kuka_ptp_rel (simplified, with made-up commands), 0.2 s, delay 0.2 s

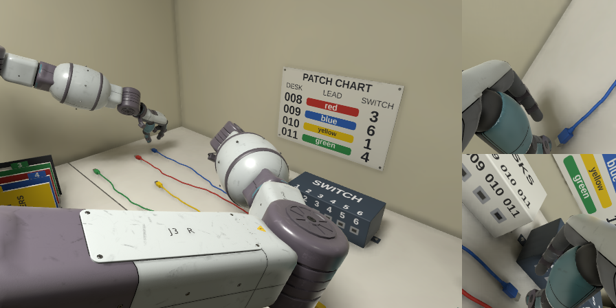R joints 83 3 -86 79 20 -85 52, 766 182 79, 18 -39 -90, 95 32 6, 13, tips 21 34 153, 23 81 155, 9 54 93. L joints 51 88 -60 89 39 -38 38, 584 823 73, -5 42 -91, -97 -22 -5, 13, tips 21 -34 153, 23 -82 155, 8 -55 93. Torso joints 529. Base. Camera 246 -437 611, 45 78 -44, 87 -50 1

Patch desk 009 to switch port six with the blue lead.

R: PTP_REL {A1 -0.60, A2 -0.12, A3 -0.21, A4 -0.87, A5 -0.55, A6 0.85, A7 0.06}
R: GRIP(13.8)
L: PTP_REL {A1 -0.55, A2 -0.45, A3 -0.24, A4 -0.28, A5 -1.07, A6 0.42, A7 1.09}
L: GRIP(13.3)
